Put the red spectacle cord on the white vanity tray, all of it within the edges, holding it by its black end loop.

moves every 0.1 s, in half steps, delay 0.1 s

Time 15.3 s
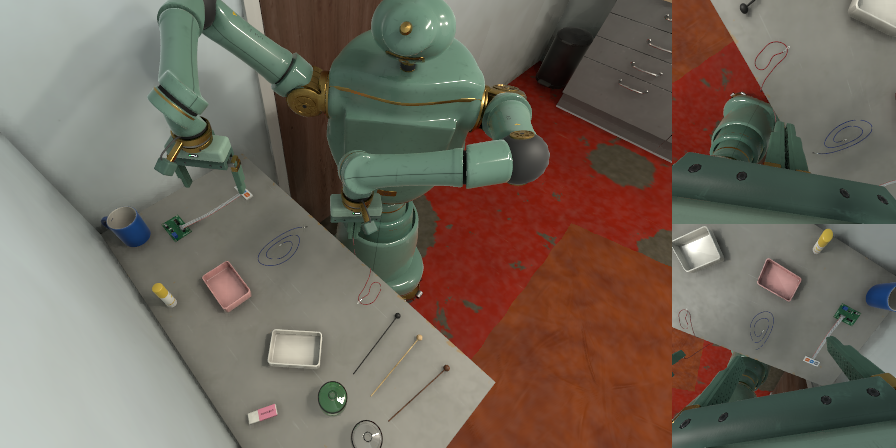C555 R432647379500600500401499515110e424587451 L508682373495600495400495497002e581612369

L502394482484508517500
L503392472481510518500
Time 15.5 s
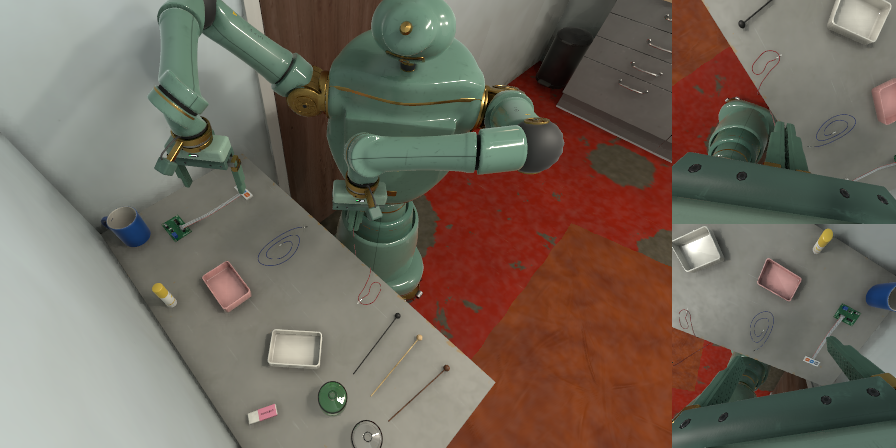C555 R432647380500600500401500515110e424587451 L508671371488599489401488500002e586606371

L505392464479510520500
L505390456476510521500
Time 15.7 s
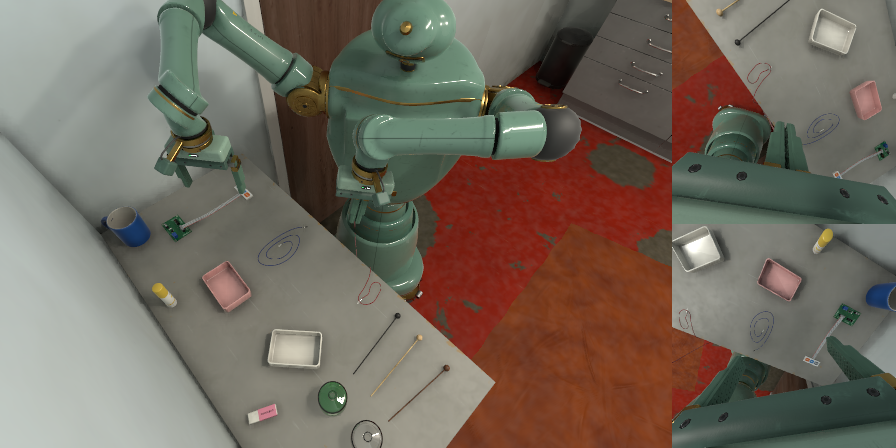C555 R432647380500600500401500515110e424587451 L509660368481597482402482505002e591601373

L505388452476510521500
L506390448474512521500
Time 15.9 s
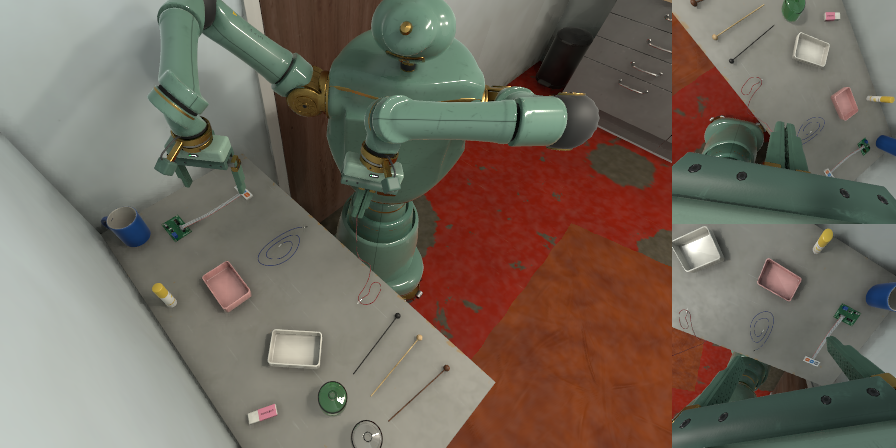C555 R432647380500600500401500515110e424587451 L509648363473593475404475510002e596597375

L505390446474510521500
L505390446474510521500
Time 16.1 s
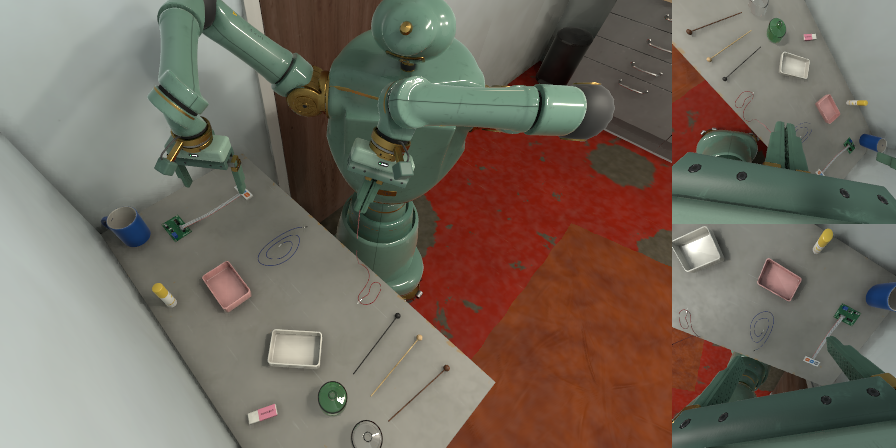C555 R432647380500600500401499515110e424587451 L510637357465588468406469517002e601595377

L506390448475510519500
L506388450473510518500
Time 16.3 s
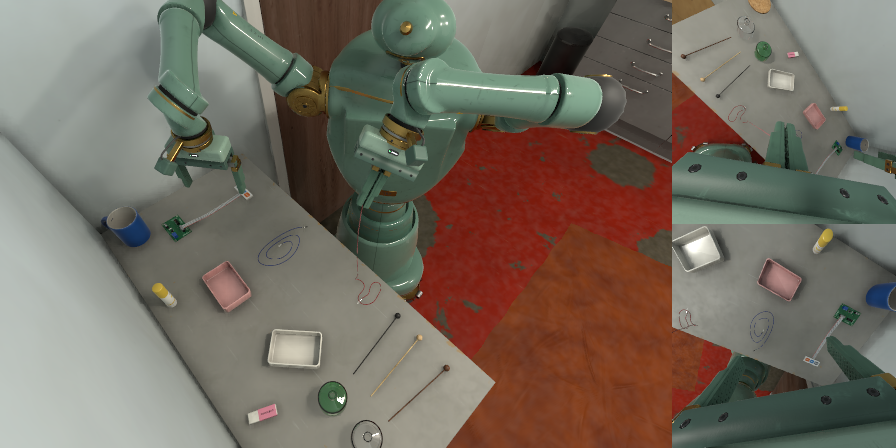C555 R432647379499600500401499515110e424587451 L510625351458582462409465524002e604593378

L507390454472508520500
L505390462472508520500
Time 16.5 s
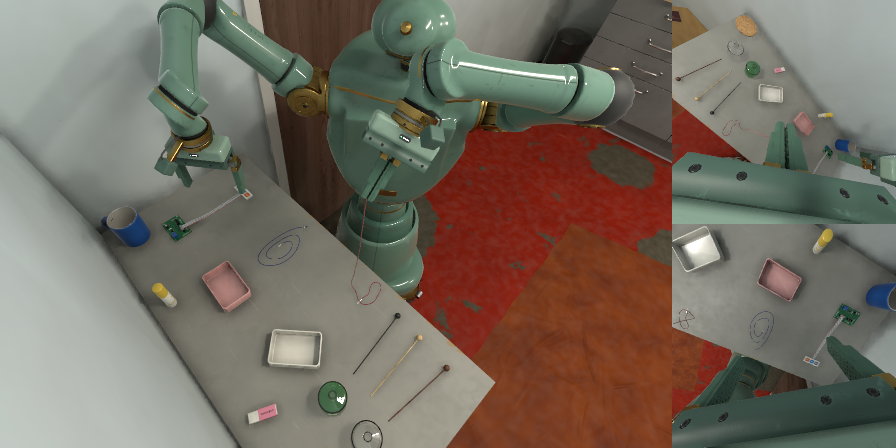C555 R432647380499600500401499515110e424587451 L511614346451575456413461530002e607591380

L506390468473508518500
L503388478471508518500
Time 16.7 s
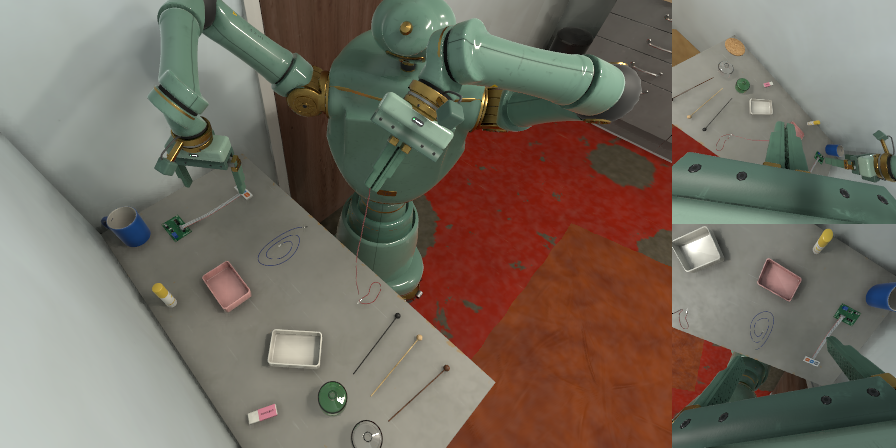C555 R432647379499600500401499515110e424587451 L512602343445567450416459536002e608590381

L501390488471506518500
L499390496471506520500
